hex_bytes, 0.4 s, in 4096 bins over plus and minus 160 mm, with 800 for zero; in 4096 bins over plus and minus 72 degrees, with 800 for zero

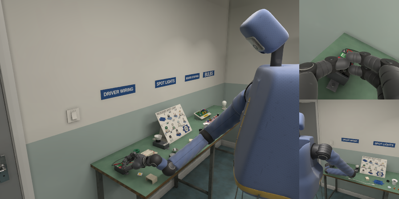R -187 716 1230, -80 34 50, 40 -32 86, 0, tips 0 -10 159, 15 2 158, -15 9 161. Base. Camera 1584, 0 22 98, 100 2 0

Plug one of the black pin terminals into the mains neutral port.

800800800800800800FFF800800800800800800800800800800800800
